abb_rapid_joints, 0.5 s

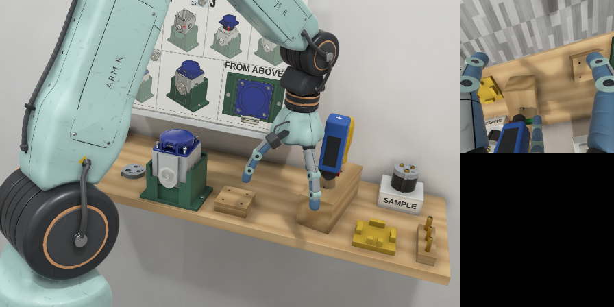R joints 32 11 109 7 51 -80, 356 -222 115, -1 1 -100, 72 69 0, 142, tips 0 -82 147, 71 41 147, -71 41 147. Torso joints 205. Base. Camera -474 -350 591, 85 26 -46, 32 -95 6
MoveAbsJ [31.8,11.2,109.5,7.2,51.5,-79.5], vmax, fine, tool0;
g_MoveTo 142.1;
Set_thumb [0.0,-81.8,146.6];
Set_index [70.9,40.8,146.6];
Set_middle [-70.7,40.8,146.6];
Set_torso [205.0];
Set_base [0.0,0.0,0.0];

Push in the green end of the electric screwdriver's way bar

MoveAbsJ [32.3,11.5,109.0,7.3,51.5,-80.1], vmax, fine, tool0;
Set_index [70.7,40.7,146.7];
Set_middle [-71.8,41.0,146.8];
Set_base [-0.1,0.0,0.0];
